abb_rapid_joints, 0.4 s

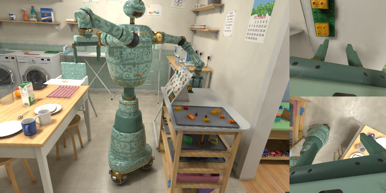R joints 93 -9 67 106 24 145 23, 336 -485 422, 0 0 -100, 0 -100 0, 110. L joints 11 88 -49 86 106 -59 -36, 272 596 80, -2 0 -100, 75 66 -1, 46. Torso joints 465. Base. Camera 1264 -836 610, -72 58 -37, 61 79 5
T_ROB_R: MoveAbsJ [93.3,-9.4,67.4,106.5,24.3,145.4,23.2], vmax, fine, tool0;
T_ROB_R: g_MoveTo 110.0;
T_ROB_L: MoveAbsJ [10.6,88.1,-49.0,86.1,106.1,-58.5,-36.3], vmax, fine, tool0;
T_ROB_L: g_MoveTo 46.3;
Set_torso [464.6];
Set_base [0.0,0.0,0.0];

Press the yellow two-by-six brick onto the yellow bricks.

T_ROB_L: MoveAbsJ [20.5,76.5,-43.4,72.8,104.3,-74.7,-52.2], vmax, fine, tool0;
